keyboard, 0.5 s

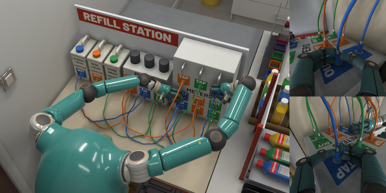R 299 1371 1134, -45 80 39, -75 -58 31, 7, tips 0 -14 130, 12 9 131, -12 12 131. L 146 1495 1209, 84 50 -20, -44 86 28, 7, tips 0 13 130, 12 -10 131, -12 -12 131. Base. Camera 1623, -3 77 64, 100 3 0

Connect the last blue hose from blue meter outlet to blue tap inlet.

R> d1 w3 x7 L> w4 x7
